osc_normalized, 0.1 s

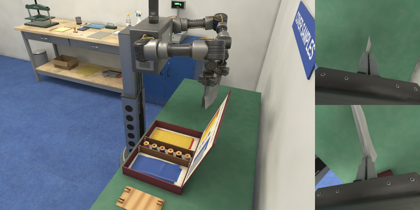R 428 -66 1004, 0 0 -100, 93 -37 0, 2. L 498 108 1006, 0 0 -100, 93 -36 0, 2. Base. Camera 469 -1369 1752, -23 80 -56, 96 28 0

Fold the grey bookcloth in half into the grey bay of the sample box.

[-0.047, 0.010, 0.003, -0.003, 0.005, -0.033, 0.92, -0.027, -0.001, 0.004, 0.000, -0.001, -0.039, 0.95, 0.000, 0.000, 0.000]
